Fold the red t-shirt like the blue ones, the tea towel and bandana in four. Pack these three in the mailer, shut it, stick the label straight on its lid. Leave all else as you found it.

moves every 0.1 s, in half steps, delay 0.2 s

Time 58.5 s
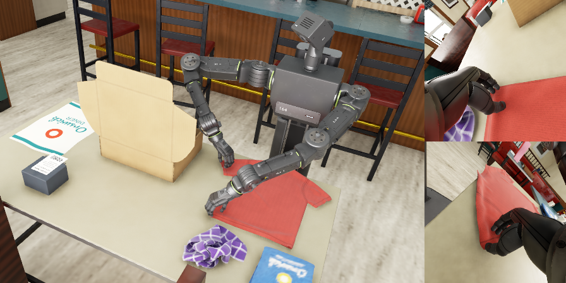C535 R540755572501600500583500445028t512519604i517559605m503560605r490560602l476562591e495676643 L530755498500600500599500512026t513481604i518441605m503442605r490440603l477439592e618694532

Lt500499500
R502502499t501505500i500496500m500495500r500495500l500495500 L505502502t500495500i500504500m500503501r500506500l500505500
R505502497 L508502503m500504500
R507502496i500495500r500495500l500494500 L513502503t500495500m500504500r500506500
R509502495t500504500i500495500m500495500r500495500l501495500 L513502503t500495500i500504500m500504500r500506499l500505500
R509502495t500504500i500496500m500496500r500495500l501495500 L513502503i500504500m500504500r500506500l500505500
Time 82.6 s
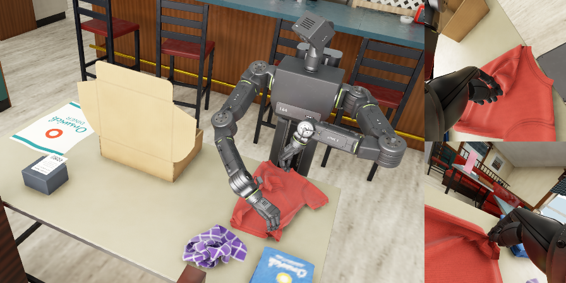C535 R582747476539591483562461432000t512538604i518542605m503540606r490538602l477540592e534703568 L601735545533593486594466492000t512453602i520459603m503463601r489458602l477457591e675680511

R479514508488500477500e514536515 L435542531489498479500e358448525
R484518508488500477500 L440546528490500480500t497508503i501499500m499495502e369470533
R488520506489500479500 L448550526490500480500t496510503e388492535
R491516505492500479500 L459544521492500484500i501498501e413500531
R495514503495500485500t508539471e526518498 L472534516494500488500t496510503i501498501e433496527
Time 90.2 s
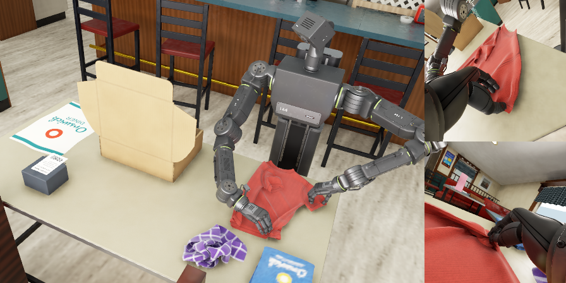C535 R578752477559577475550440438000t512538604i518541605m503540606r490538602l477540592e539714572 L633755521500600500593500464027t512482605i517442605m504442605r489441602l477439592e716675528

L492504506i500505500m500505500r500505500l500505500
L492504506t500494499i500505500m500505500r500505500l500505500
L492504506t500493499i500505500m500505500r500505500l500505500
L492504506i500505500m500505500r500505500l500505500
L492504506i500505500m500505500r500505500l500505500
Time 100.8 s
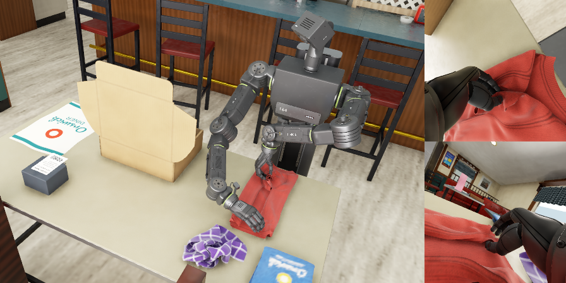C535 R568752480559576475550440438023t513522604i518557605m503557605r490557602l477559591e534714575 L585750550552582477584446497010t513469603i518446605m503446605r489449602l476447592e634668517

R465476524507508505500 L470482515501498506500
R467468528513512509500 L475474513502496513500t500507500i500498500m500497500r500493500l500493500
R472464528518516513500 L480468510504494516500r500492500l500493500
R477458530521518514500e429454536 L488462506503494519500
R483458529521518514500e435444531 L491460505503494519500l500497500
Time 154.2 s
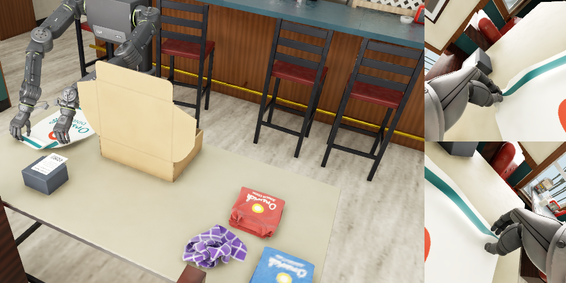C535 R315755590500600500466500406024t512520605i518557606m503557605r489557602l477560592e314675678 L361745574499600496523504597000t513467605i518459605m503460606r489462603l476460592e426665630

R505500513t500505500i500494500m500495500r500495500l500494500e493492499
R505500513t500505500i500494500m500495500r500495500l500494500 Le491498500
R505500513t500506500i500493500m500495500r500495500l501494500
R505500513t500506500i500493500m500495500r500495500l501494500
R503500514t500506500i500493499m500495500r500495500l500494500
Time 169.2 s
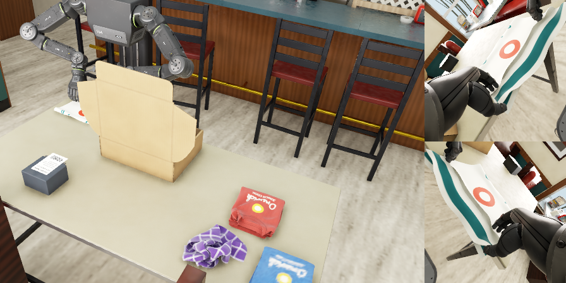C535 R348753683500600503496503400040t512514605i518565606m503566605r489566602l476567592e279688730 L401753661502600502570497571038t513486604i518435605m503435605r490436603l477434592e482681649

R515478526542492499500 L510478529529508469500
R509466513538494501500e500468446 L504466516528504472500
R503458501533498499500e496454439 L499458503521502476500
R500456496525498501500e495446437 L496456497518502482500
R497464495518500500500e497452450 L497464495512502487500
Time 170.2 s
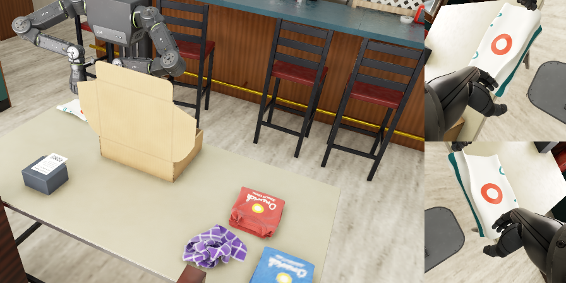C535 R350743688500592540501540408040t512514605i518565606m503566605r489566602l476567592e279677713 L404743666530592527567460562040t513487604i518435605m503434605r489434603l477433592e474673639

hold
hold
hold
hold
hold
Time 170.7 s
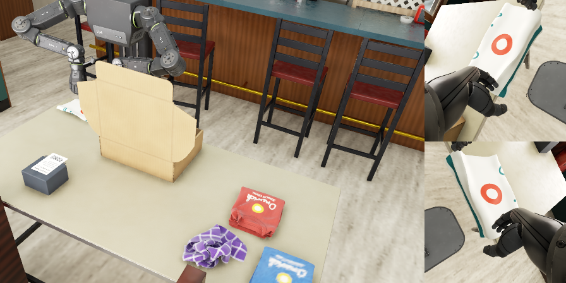C535 R350743688500591540501540409040t512514605i518565606m503566605r489566602l476567592e279676713 L404743666530592527567460562040t513487604i518435605m503434605r489434603l477433592e474673639

R499496498 L496498497
R497494495496502500500e498486492 L492494493499498503500
R494490483491506500500e497474486 L482490482494496505500
R490488476487508500500e494464480 L473486473491492509500
R485486465483510502500e495464482 L465486462486490512500
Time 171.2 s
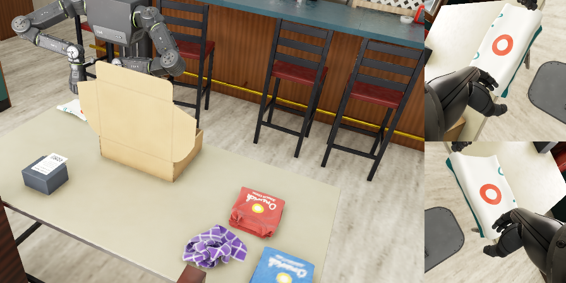C535 R350743688500592540501540408040t512514605i518565606m503566605r489566602l476567592e279676713 L403743665529592527567460563040t513487604i518435605m503434605r489434603l477433592e474673639

R482488460480512501500e494472492 L459488456485488514500
R479490455476514501500e494484501 L458492449481486516500
R476496452474516502500 L458496448482486518500
R475504450475516504500 L458504445480484517500
R474512448475518504500 L461510446480486517500
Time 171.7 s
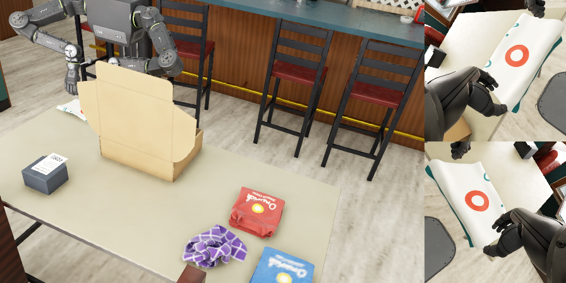C535 R346741678502597526492526404040t512514605i518565606m503566605r489566602l476567592e277670711 L394741655518596519565474572040t513487604i518435605m503434605r489434603l477433592e471673638

R475520450475518504500 L464520447480486517500e481514498
R474528453475518504500 L465528448480486517500e480520501
R476538458473518505500 L470538455479486515500
R480546465473518505500 L476546461479486515500
R486552476479514504500 L484552472482488514500
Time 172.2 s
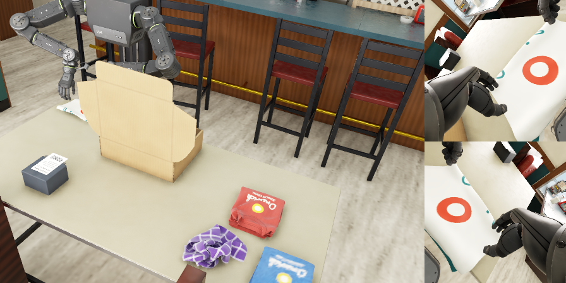C535 R341744669502599511481511402040t512514605i518565606m503566605r489566602l476567592e277672712 L387744645507599509560489580040t513487604i518435605m503434605r489434603l477433592e468676638

R493552486 L491552482
R497544495 L496544493
R500532500 L499532498
R501518502498500501500
hold
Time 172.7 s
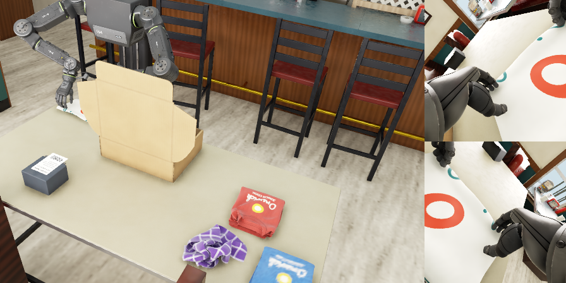C535 R339754664501600500474501404040t512514605i518565606m503566605r489566602l476567592e280680713 L384754640500600500555500584040t513487604i518435605m503434605r489434603l477433592e466682640

L501502502
Rt501499499
Lr500499499
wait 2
R499500498t501500500 L499500498
R496500493 L498500492
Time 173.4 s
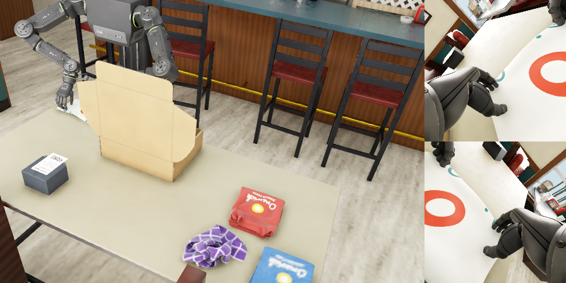C535 R339755664500600500473500404040t512513604i518565606m503566605r489566602l476567592e281681714 L384755640500600500555500584040t513487604i518435605m503434605r489434602l477433592e466684641

R493500481500498500500 L494500483500498500500
R486500469i500501499 L490500471i500499500m500500501r500500501
R483500457500496500500 L486500464500496500500
R479500450500496500500m501501501 L483500457e480490488
R479500446500496500500t500501501 L481500454500496500500e478490487
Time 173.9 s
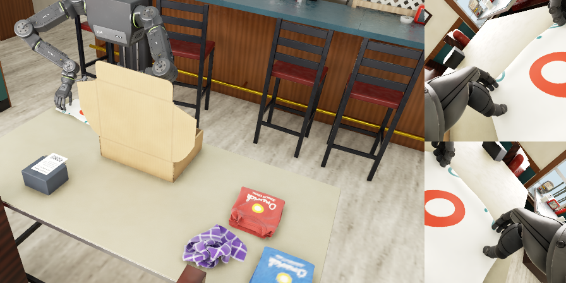C535 R338755661500600500474500403040t513512604i518565605m503565605r489566602l476567592e281680713 L383755637500600500554500584040t513487604i518435605m503435605r489434602l477433592e465683640

R478500444500496500500i500500501 L482500451500496500500e478488487
R476500445500496500500 L483500453500494500500
R476500445500496500500 L483500453t500501500
R476500445498496501500m499502500 L481500454500496500500t499500500m500498500
R476500445498496501500 L480500452500496500500t499500500
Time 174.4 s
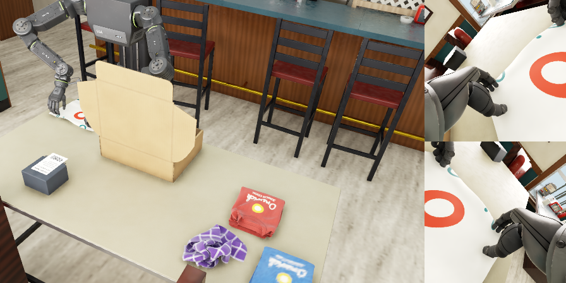C535 R333755650500600500477500403041t513512605i518566605m504565605r489566602l476567592e281677710 L379755628500600500552500586039t513487604i518434605m503436605r489434602l477433592e461681638

R476500445498496501500 L480500452500496500500t500499500m500497500
R476500445500496500500e508486476 L482500451500496500500
R478500448500496500500t500502499m500502500e510486475 L484500456500496500500m500498501
R481500454500496500500e510488475 L485500463500496500500
R486500464e507492483 L490500471i500501500
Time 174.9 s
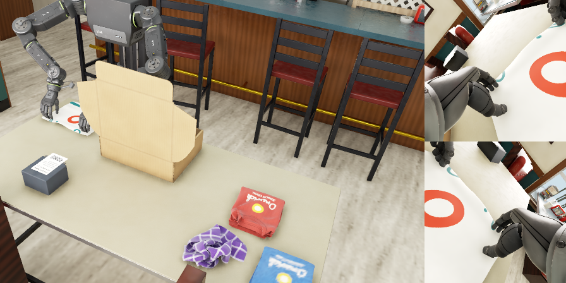C535 R329755638500600500480500402041t513512605i518566606m503566605r489566602l476567592e282675706 L375755618500600500549500587040t512487604i518434605m503434605r489434603l477433592e457681636

R490500476498498501500e505496488 L492500479
R495500487t499500500 L496500488498498501500m500498501
Rm500500501
Ri500500499
hold
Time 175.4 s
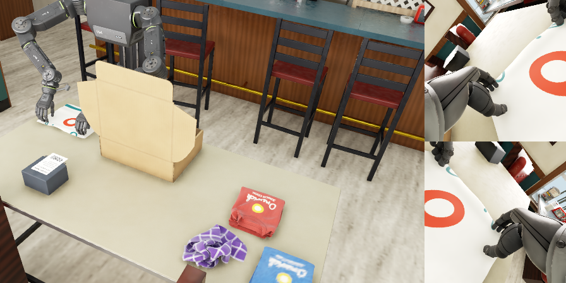C535 R326755632500600500482500402040t513514604i518566606m503567605r489566602l476567592e284674702 L373755612500600500548500588039t513487604i518435605m503435605r489434603l477433592e454680635

Lm500498500
Rt500499500m500499500
R501496502500498500500t500501500r500496500l501496500 L501496502t500494500i500503500m500502500r500505500l500505500
R501486502500496500500t501508499i500496500m500497499r500494500l501495500 L502486504502504499500t502478495i500512498m500507499r500507500l500506500
R503470501500490500500t501515498i500493500m500496499 L505470504500510500500t503464487i500519495m500511497e512474492
R504452498500482500500t501518496i500491499m500494498l500497500 L509452509500520500500t500503500i500499500m500501500r500499500l500499500
R509446495500472500500t501515497i500492499m500494499r500497500l500496500 L516448514500528500500
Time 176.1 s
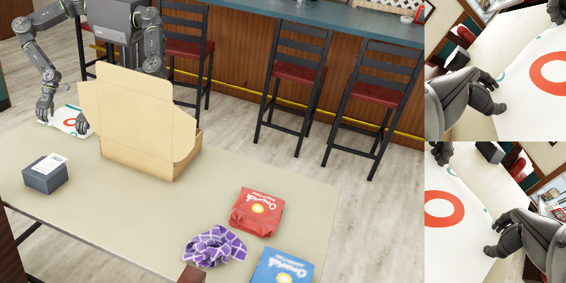C535 R326755632500600500482500402038t512515604i518565605m503565605r489563602l477564592e284673702 L373755613500600500548500588031t513481604i518438605m503436605r489438603l477436592e455680635

R515452490500466500500t499490502i500503501m500501501r500503500l500502500 L523454522500536500500
R514468493500472500500 L518470518500528500500t499511502
R511482495l500504500
Rt500494501
L502498504
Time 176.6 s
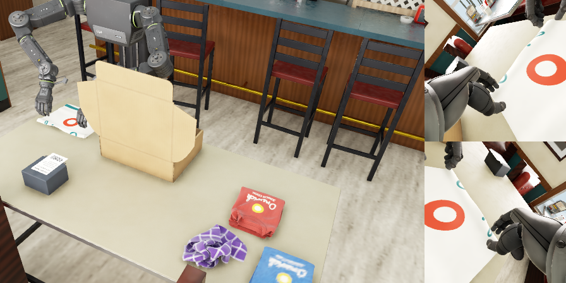C535 R328746631499600500499500400026t513522604i518560605m503561605r489562602l477563592e281666702 L376746615500600499563501578032t513483604i518438605m503437605r489437603l477436592e461673634

hold
hold
hold
R504496500500496500500 L503498505500504500500
R509494495500492500500 L507494510500508500500
R518490491500486500500 L514490520500516500500
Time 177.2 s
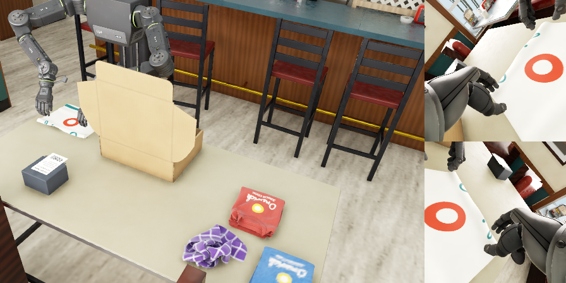C535 R328745630500600500502500400034t512516605i518562605m503563605r489563602l477564592e281666702 L377746616500600500565500576034t512484604i518438605m503437605r489437603l477435592e462672634

R528486484500478500500 L523488527500524500500
R537482479500472500500 L529486535500532500500
R545480475500464500500 L532486540500538500500
R549482473500462500500 L532486542500542500500
R551484472500460500500 L531488543500542500500
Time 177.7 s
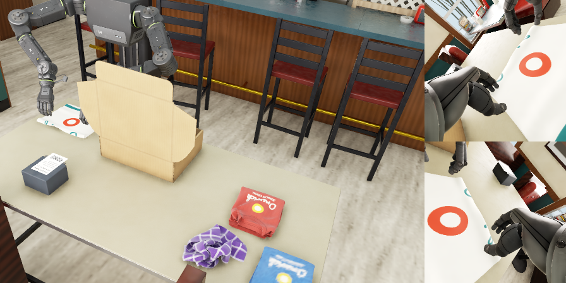C535 R332744628500600500513500401034t512516605i518562605m503563605r489563602l477564592e283664699 L379744619500600499573500568034t512484604i518438605m503437605r489437603l477435592e466670635

R553488473500460500500e539464449 L528490542502542499500
R554492475499460498500e544462446 L524492539502542499500
R554494475500462500500e551462445 L521496537502544499500e512462496
R554494475500462500500e552470449 L518498536503544501500
R559496475500464500500e556480451 L515498533500544500500
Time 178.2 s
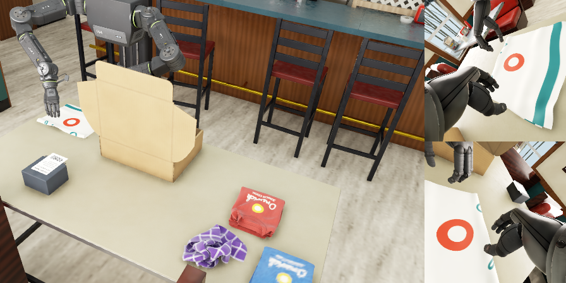C535 R342741622500600500539500408034t512516605i518562605m503563605r489563602l477564592e289657690 L385742627500600499589500545034t512484604i518438605m503437605r489437603l477435592e474665637

R562500475499466498500e556494456 L513500534500542500500
R565504474499466498500e553510464 L511502535500542500500
R567506473497466499500e552528469 L511506535502542499500
R568510474498466501500e547552478 L507510532502544499500e470464481
R569514476498466501500 L506512530502544499500e460468480
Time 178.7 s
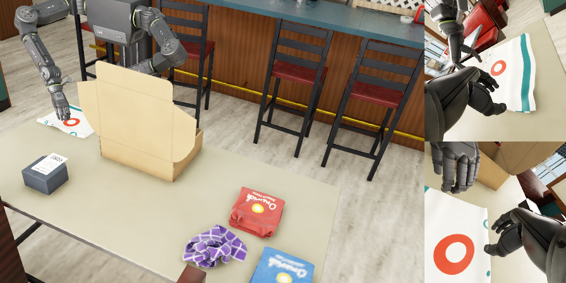C535 R355741616500600501562501422034t512516605i518562605m503563605r489563602l477564592e301655679 L389742634500600499599500513034t512484604i518438605m503437605r489437603l477435592e474656635

R565520478500466500500 L503516528502544499500e444462474
R563524479499468498500 L501518524500542500500e424448469
R555528481499472498500 L498526514500536500500e411452467
R546534485499478498500 L496530509497528499500
R533534490 L496532505499516498500
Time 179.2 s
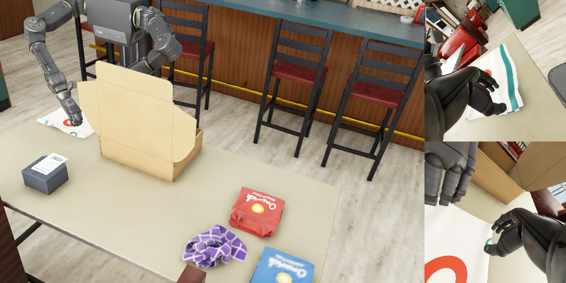C535 R369745611500600501579501438034t512516605i518562605m503563605r489563602l477564592e312668676 L390745640500600500599500483034t512484604i518438605m503437605r489437603l477435592e464649630

R522530495 L496528505e494534501
R511518499498498501500 L497518508
hold
hold
L498500505
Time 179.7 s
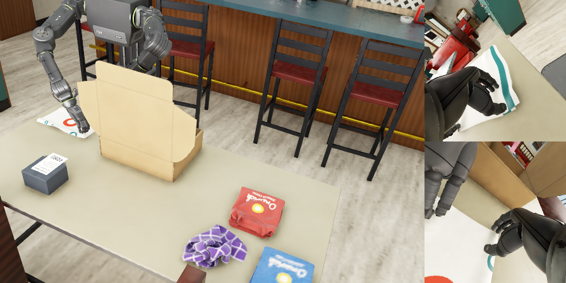C535 R374751609500600501583500445034t513516605i518562605m503563605r489563602l477564592e318674676 L389751640500600500597500474034t512484604i518438605m503437605r489437603l477435592e459650629

hold
hold
hold
hold
L496498506
hold
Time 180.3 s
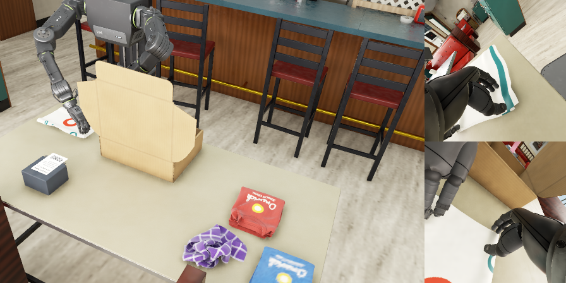C535 R374751608500600500583500445034t512516605i518562605m503563605r489563602l477564592e318674676 L389751640500600500597500474034t512484604i518438605m503437605r489437603l477435592e459651629

hold
hold
hold
R499502503 L498504505
R500508504 L498508505e506518504
R500514504 L496516506e509526504
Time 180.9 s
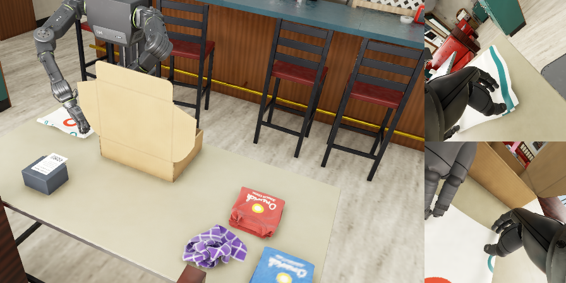C535 R374751608500600500583500445034t512516605i518562605m503563605r489563602l477564592e318674676 L389751640500600500596500474034t512484604i518438605m503437605r489437603l477435592e459651629

R502520504 L498520505e510536506
R502520504 L498520505e507532505
R502516504 L500516504e507528505
L500510504
R500504504
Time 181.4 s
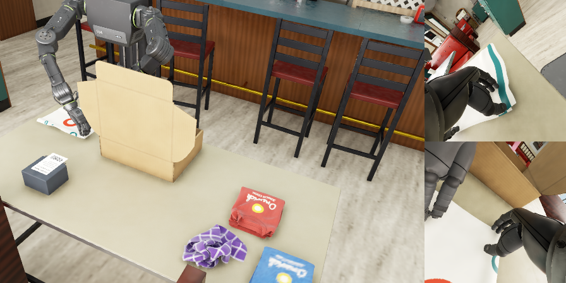C535 R375754608500600500583501445034t512516605i518562605m503563605r489563602l477564592e320676676 L389754640500600500596500474034t512484604i518438605m503437605r489437603l477435592e460655630

hold
hold
R496502505t500507500i500495500m500495500r500495500l500495500 L496502505t500495500i500504500m500505500r500506500l500505500
R492502506 L492502506e501512502
R491502509i500495500m500495500l500495500 L490502507i500504500r500506500l500505500e502518504
R491502509t500506500i500494500m500495500r500495500l500495500 L490502507t500496500i500504500m500505500r500506499l500505500e507520505
